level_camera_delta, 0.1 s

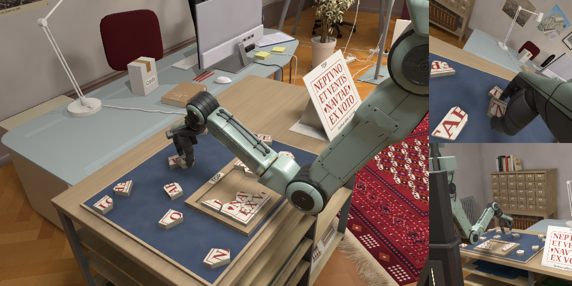R -132 690 980, -1 100 0, -46 -1 89, 26, tips 19 26 148, 19 87 150, 8 54 76, -13 51 67. Base. Camera 777, -3 55 84, 100 5 0

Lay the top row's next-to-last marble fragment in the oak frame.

R569501492500487499485t501517496i502484497m500500500r500499501 B500500500
